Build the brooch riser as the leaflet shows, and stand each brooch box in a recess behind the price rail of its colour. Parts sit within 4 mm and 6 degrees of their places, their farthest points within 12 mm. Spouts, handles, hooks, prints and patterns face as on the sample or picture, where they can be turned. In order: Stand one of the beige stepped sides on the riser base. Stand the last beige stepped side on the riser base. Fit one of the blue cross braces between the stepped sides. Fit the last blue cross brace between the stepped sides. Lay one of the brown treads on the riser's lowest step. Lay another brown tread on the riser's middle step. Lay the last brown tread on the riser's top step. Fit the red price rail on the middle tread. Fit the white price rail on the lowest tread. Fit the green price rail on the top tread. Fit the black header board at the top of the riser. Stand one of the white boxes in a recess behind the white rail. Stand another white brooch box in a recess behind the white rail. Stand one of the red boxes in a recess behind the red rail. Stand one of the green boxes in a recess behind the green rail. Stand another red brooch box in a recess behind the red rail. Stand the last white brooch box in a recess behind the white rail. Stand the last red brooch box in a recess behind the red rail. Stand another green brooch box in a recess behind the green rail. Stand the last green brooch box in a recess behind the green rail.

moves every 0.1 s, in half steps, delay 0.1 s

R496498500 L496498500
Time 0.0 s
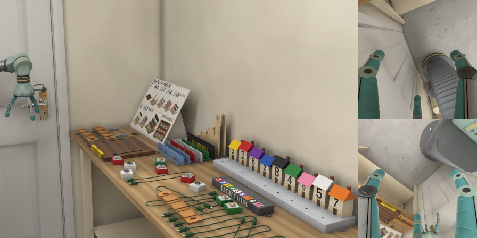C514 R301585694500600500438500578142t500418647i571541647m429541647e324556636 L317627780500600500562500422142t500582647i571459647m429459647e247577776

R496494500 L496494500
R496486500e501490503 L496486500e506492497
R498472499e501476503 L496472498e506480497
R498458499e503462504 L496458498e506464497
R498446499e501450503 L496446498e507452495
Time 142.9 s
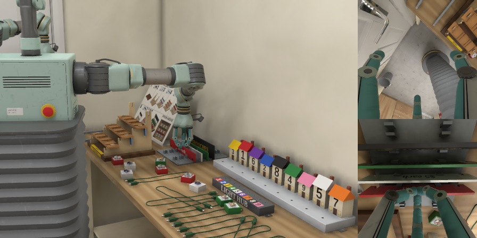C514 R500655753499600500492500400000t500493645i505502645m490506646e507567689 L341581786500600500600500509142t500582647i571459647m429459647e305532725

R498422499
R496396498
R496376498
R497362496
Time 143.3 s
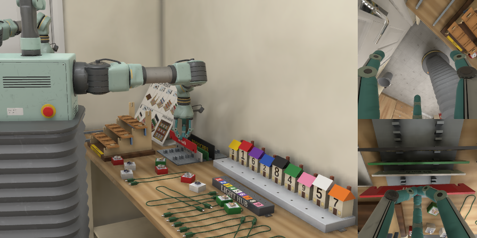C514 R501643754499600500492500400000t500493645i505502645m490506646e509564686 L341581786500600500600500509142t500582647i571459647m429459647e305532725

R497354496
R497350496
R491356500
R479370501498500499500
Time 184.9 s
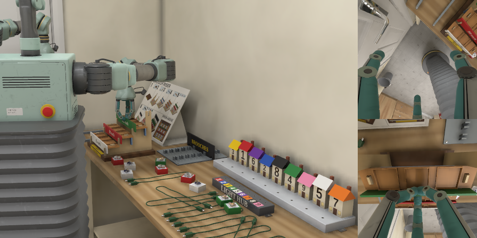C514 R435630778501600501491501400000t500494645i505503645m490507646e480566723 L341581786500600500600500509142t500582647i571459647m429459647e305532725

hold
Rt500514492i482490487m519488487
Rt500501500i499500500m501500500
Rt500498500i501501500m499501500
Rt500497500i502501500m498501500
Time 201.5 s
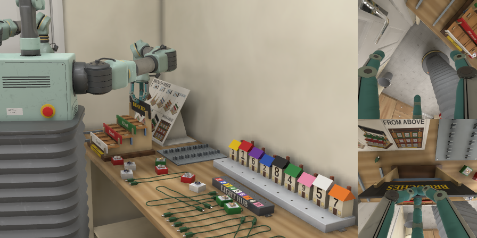C514 R450611785500600499492499400000t500494645i505502645m490506646e481555721 L341581786500600500600500509142t500582647i571459647m429459647e305532725

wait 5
R496500498t500513492i483490487m520488487
R497500496t500499500i499500500m501500500
Rt500498500i501501500m499500500
R497500496t500498500i502501500m498501500
R497496496t500498499i502502499m498501499
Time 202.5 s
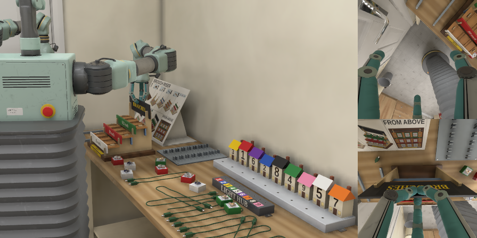C514 R450611785500600499492499400005t500491645i507503646m488508647e481555722 L341582786500600500600500509142t500582647i571459647m429459647e305532725

R498490495t500492500i508505500m494503499
R498476495t500480501i518511500m485508499
R498462495t500474501i523514501m480511500
R497442492501502498500t500479501i520512501
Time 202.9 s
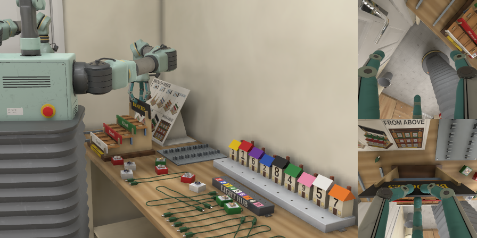C514 R450610785500600499492499400029t500478646i518510646m480512646e481555721 L341581786500600500600500509142t500582647i571459647m429459647e305532725

R498428487499504497500
R497430467499512497500
R498446443500520500500
R500478410500532500500t500499500m499500500
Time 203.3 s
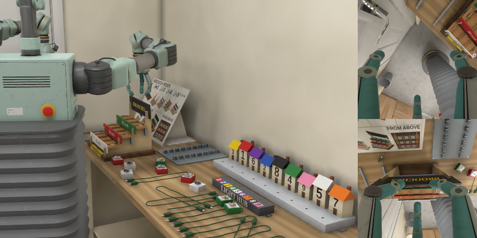C514 R450600783501600499488499401061t500462646i534519647m467520647e481549720 L340581786500600500600500509142t500582647i571459647m429459647e305532725

R501506386500540500500
R500528369498546499500
R500538362497548501500
R500542362497550501500
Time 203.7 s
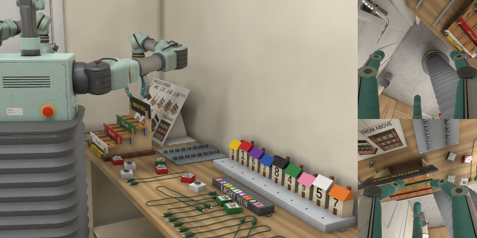C514 R451601765501600499466499406062t500461646i534519647m466519647e492551711 L341581786500600500600500509142t500582647i571459647m429459647e305532725

R500542367498550499500
R503544377498550499500
R508544394498550499500
R515544415497552501500
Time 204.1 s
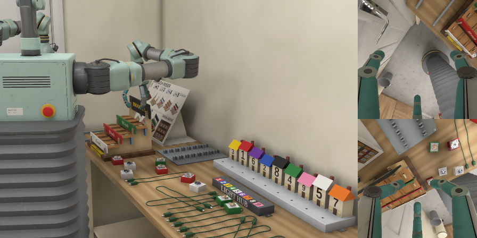C514 R451608743501600499441499419062t500461646i534519647m466519647e502558699 L341581786500600500600500509142t500582647i571459647m429459647e305532725

R519542433499552502500
R521542446499550502500
R523542451500550500500
R524542454498550499500
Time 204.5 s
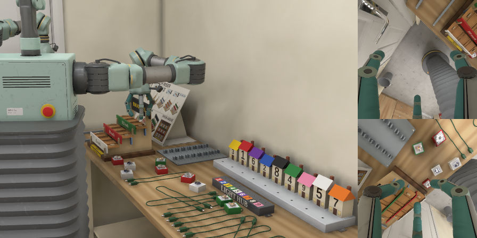C514 R455616732499600498420498440062t500461646i534519647m466519647e508562688 L341581786500600500600500509142t500582647i571459647m429459647e305532725

R524542454498550499500
R523542456498550499500
R526544455500550500500
R524544454500550500500
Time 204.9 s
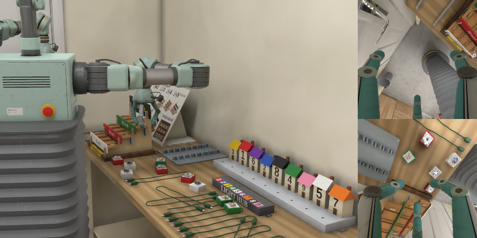C514 R459624725499600498406498465062t500461646i534519647m466519647e511565680 L341581786500600500600500509142t500582647i571459647m429459647e305532725

R524542454500550500500
R524542454500550500500
R523542456498550499500
R524542454498550499500
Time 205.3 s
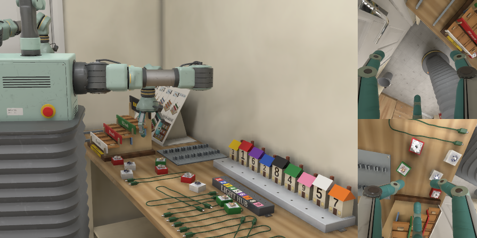C514 R464631718498600498400498493062t500461646i534519647m466519647e514565671 L341581786500600500600500509142t500582647i571459647m429459647e305532725

R524542454498550499500
R526542455500550500500
R525542457500550500500
R522538457500546500500
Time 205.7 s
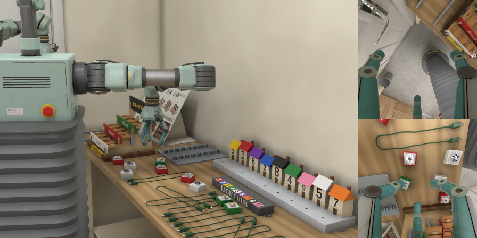C514 R468639711498600497402499522062t500461646i534519647m466519647e515564663 L341581786500600500600500509142t500582647i571459647m429459647e305532725

R519534463499540502500
R513524471500530500500
R508516480500522500500
R504508488
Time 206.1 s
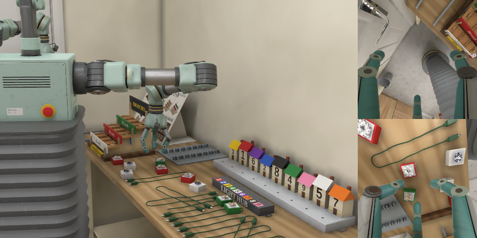C514 R471645705497600498410498543062t500461646i534519647m466519647e516562656 L341581786500600500600500509142t500582647i571459647m429459647e305532725

hold
hold
hold
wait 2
B501503497
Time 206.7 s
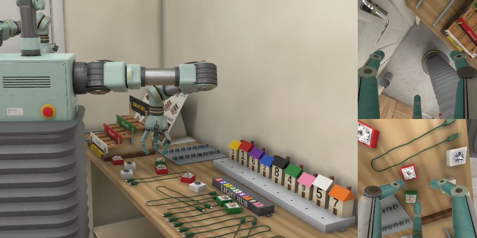C514 R472646705497600498411498546062t500461646i534519647m466519647e516562655 L341582786500600500600500509142t500582647i571459647m429459647e305532725

B504513487
B508527474
B512541461
B516551451
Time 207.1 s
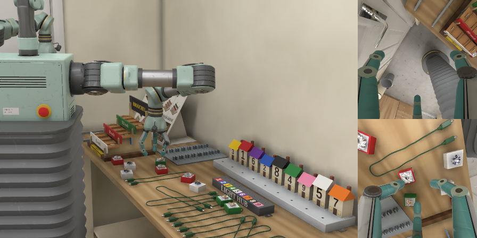C514 R469646701496600498414498550062t500461646i534519647m466519647e512562651 L343581788499600500600501504142t500582647i571459647m429459647e303532728

B518558444
B520560441
R504500497 B519559442
B517553447
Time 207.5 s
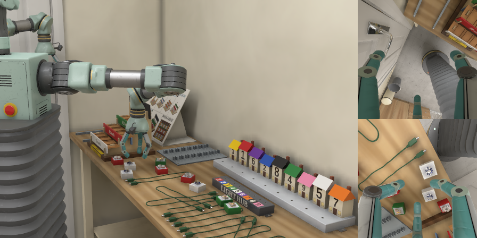C514 R452645691497600499423499563062t500461646i534519647m466519647e489562636 L340582798500600500599500488142t500582647i571459647m429459647e295532744

B514544456
B511533468
B506519481
hold
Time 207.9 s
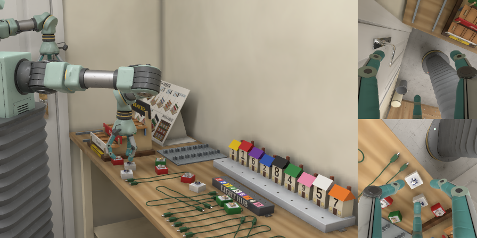C514 R441645685497600499431499572062t500461646i534519647m466519647e469562624 L343582805500600500597500476142t500582647i571459647m429459647e291532757

hold
hold
hold
hold
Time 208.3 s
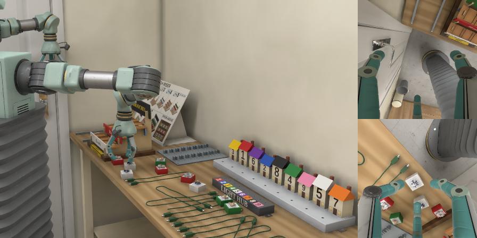C514 R442646684496600499431498572062t500461646i534519647m466519647e467562623 L345581804499600500597501476142t500582647i571459647m429459647e291532759

hold
hold
hold
hold
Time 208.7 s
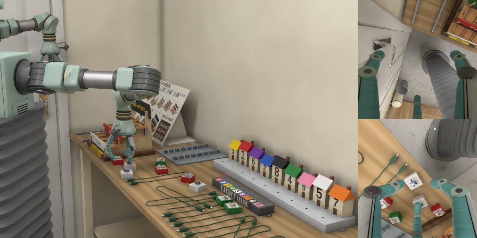C514 R441645685497600499431498572062t500461646i534519647m466519647e467562624 L343582805500600500597500476142t500582647i571459647m429459647e290532759

hold
hold
hold
hold
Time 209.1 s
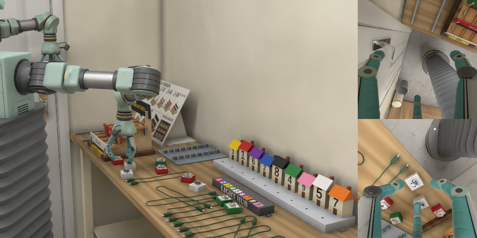C514 R442646684496600499431498572062t500461646i534519647m466519647e467562623 L344581804500600500597500476142t500582647i571459647m429459647e291532759

R496504500 L495498497
R496512500
R495522497
R494528499
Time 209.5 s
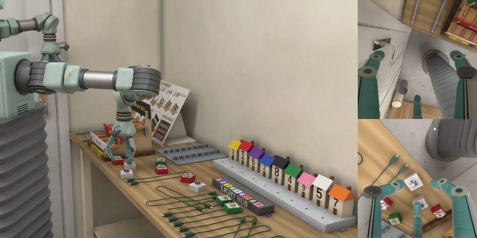C514 R441647685497600499431498572062t500461646i534519647m466519647e467562624 L344581805500600500597500476142t500582647i571459647m429459647e290532759

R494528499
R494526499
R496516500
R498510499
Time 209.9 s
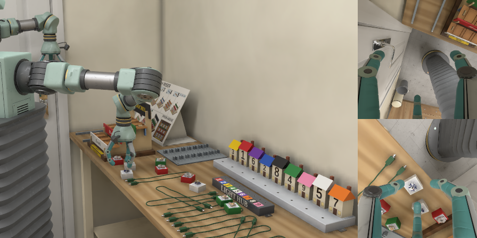C514 R441652685496600499431498572062t500461646i534519647m466519647e468564626 L344581804500600500597500476142t500582647i571459647m429459647e291532759

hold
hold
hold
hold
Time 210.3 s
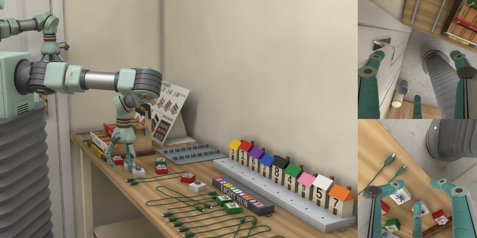C514 R441653685497600499431498572062t500461646i534519647m466519647e468564627 L344581804500600500597500476142t500582647i571459647m429459647e290532759

hold
R502496501
R507496504
R514496507
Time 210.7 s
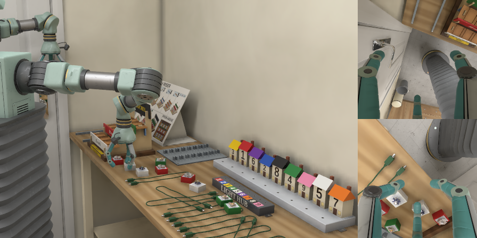C514 R441653685497600499431498572062t500461646i534519647m466519647e468564627 L344581804500600500597500476142t500582647i571459647m429459647e290532759

R518498509500498500500
R516498508
R511498506
hold
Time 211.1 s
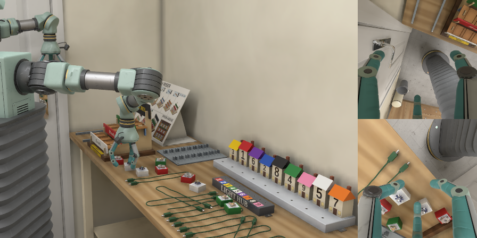C514 R444653687496600499430498572062t500461646i534519647m466519647e468564627 L344581804500600500597500476142t500582647i571459647m429459647e290532759

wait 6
R499498497
hold
hold
R498498499
hold
hold
R505494503
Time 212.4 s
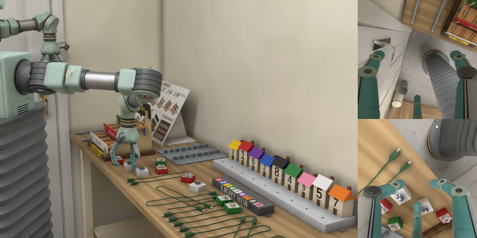C514 R445653687496600499430498572062t500461646i534519647m466519647e468564627 L344581804500600500597500476142t500582647i571459647m429459647e290532759

R515490506
R532484512501498498500
R544482516501496498500
R545486517
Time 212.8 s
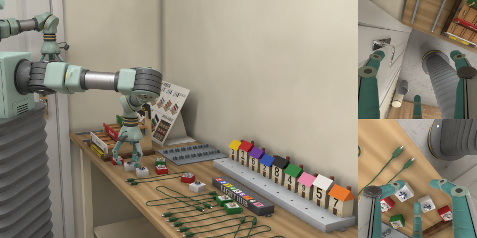C514 R448652688497600499430498571062t500461646i534519647m466519647e468564627 L344581804500600500597500476142t500582647i571459647m429459647e290532759

R539492516
R524502510
R512508504
R503510499
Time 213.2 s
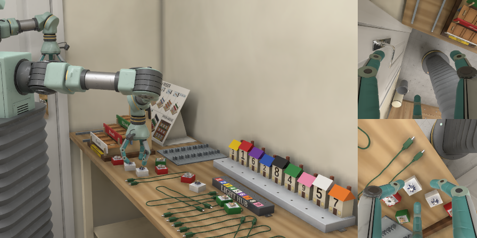C514 R455651691497600499429499571062t500461646i534519647m466519647e468564627 L344581804500600500597500476142t500582647i571459647m429459647e290532759

hold
R496502498
hold
hold
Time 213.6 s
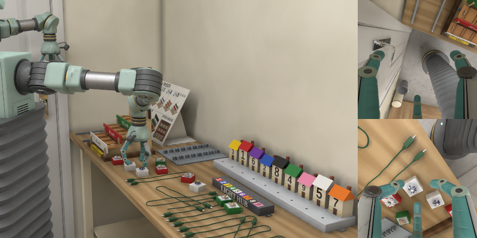C514 R455653691497600499429499571062t500461646i534519647m466519647e468564628 L344581804500600500597500476142t500582647i571459647m429459647e290532759

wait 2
R498500499
R500504500
R499512502
R499520502499498502500
R499526502
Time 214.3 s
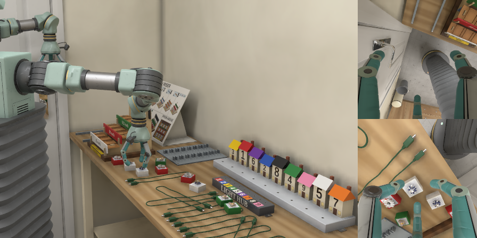C514 R455654691497600499429499571062t500461646i534519647m466519647e468565629 L344581804500600500597500476142t500582647i571459647m429459647e290532759

R500530500
R497528501
R498524499
R496518498
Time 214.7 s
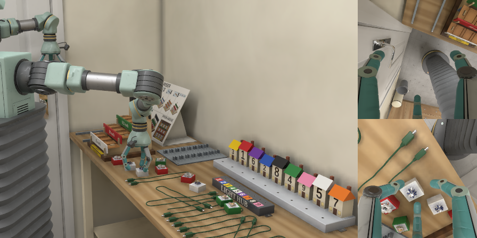C514 R455659692496600498428498570062t500461646i534519647m466519647e469566631 L344581805500600500597500476142t500582647i571459647m429459647e290532759

R498510499
R498504499
hold
hold
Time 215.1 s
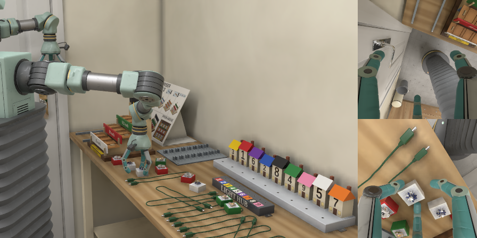C514 R455662692496600498429498570062t500461646i534519647m466519647e469567632 L344581804500600500597500476142t500582647i571459647m429459647e290532759

hold
Rt500504500i496498500m503498500
Rt500512500i490494500m510494500
Rt500503499i496498499m504498499
Rt500501500i498499500m502499500
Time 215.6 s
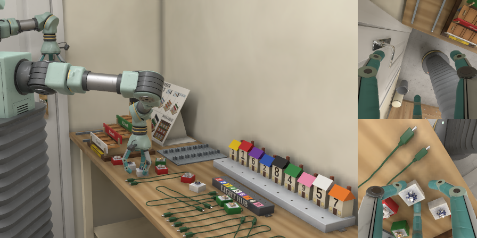C514 R455662692496600499429498570050t500467647i529516647m471517647e469567632 L344581804500600500597500476142t500582647i571459647m429459647e290532759

Rt500501500i499500500m501499500
Rt500506499i494497499m506496499
Rt500509498i490495497m510494497
hold
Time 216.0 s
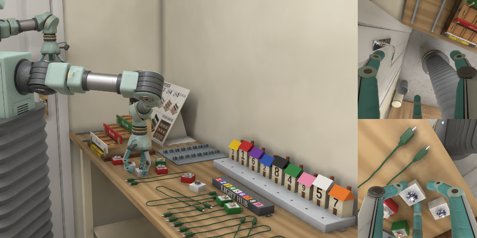C514 R455662692496600499429498570047t500468646i525515646m473517647e469567632 L344581804500600500597500476142t500582647i571459647m429459647e290532759

Rm508493497
R496490498m506492498
R496480498
R496460500m505491497
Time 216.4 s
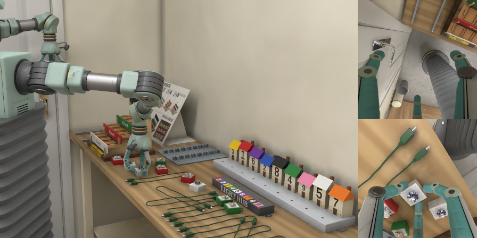C514 R455662692496600498429498570040t500469646i519511643m475518646e469567632 L344581804500600500597500476142t500582647i571459647m429459647e290532759

R494440503
R481426515
R466422530500498500500
R444434552500496500500
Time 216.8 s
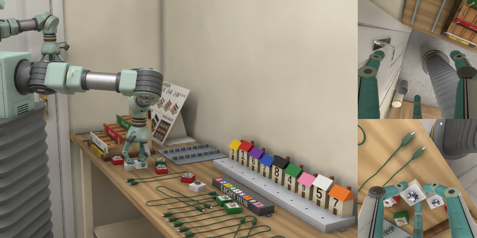C514 R454652693496600499429498570040t500469646i519511643m475518646e469565630 L344581804500600500597500476142t500582647i571459647m429459647e290532759

R425450571500494500500
R410464586500494500500m505490498
R402472593500494500500e506536623
R400476597501494498500e499530637
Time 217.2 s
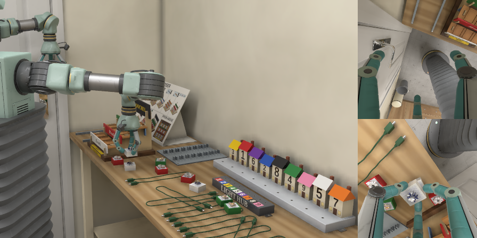C514 R442644705496600499426498568040t500469646i519511643m474517646e470568640 L344581804500600500597500476142t500582647i571459647m429459647e290532759

R399478594501492498500
R402478598501492498500
R405478600500492500500
R415476607502492501500
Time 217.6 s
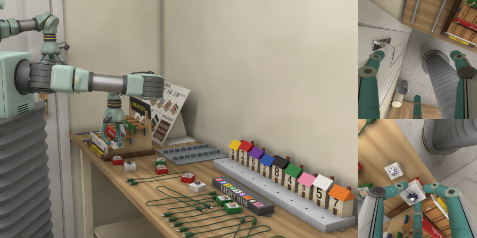C514 R426641721497600499424499565041t500469646i519511643m473517646e469573662 L344581805500600500597500476142t500582647i571459647m429459647e290532759

R426478612502492501500 L497498496
R437476621502492501500
R444478624500494500500
R451476628500494500500
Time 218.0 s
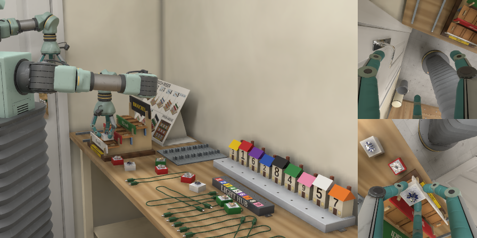C514 R414638740496600499421498561041t500469646i519511643m473517646e462575684 L344581805500600500597500476142t500582647i571459647m429459647e290532759

R453476629501492498500
R456476628503492499500
R456480624503492499500
R461492610
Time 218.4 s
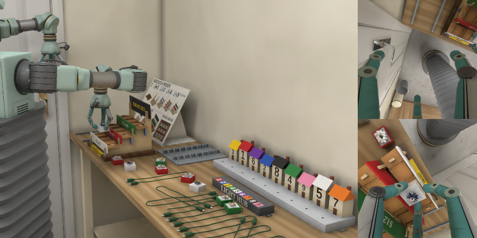C514 R407635762497600498418498558041t500469646i519511643m473517646e451574704 L344581805500600500597500476142t500582647i571459647m429459647e290532759

R468508592501494498500
R478522563
R486532536
R493532514
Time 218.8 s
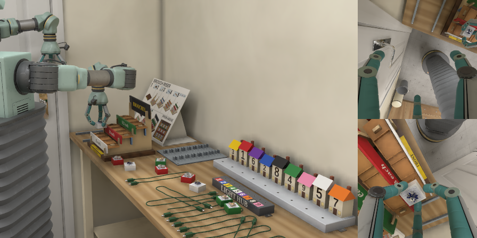C514 R402636777497600498417499555041t500469646i519511643m473517646e440573716 L344581805500600500597500476142t500582647i571459647m429459647e290532759

R496526503502500501500
R499516497
R499510497
hold
